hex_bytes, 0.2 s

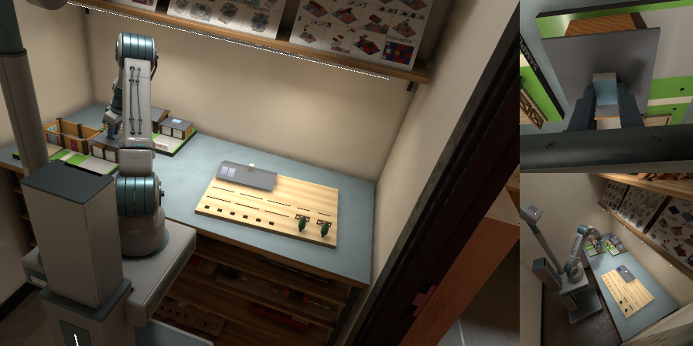R -479 736 1251, -30 95 9, -30 0 -96, 23. Base. Camera 854, 8 55 83, 99 -15 0

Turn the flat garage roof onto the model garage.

7CF80E8827F48067E7FDB800800800
